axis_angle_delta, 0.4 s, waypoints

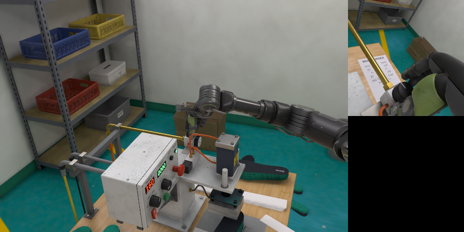R 345 -625 1026, 20 -6 -98, -30 -95 -1, 44, tips 16 20 113, 25 80 114, 6 80 115, -11 81 112, -28 80 98. Camera 725 299 1639, -29 -83 -48, -93 36 -6

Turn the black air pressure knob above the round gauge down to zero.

position: 0.1 -0.2 0.1; rotation: -0.01 0.00 -1.00 36.6; gripper: 4.1; thumb: 0.0 0.2 0.0; index: 0.0 -0.2 0.0; middle: 0.0 -0.2 0.0; ring: 0.0 -0.1 0.0; little: 0.0 -0.2 0.0
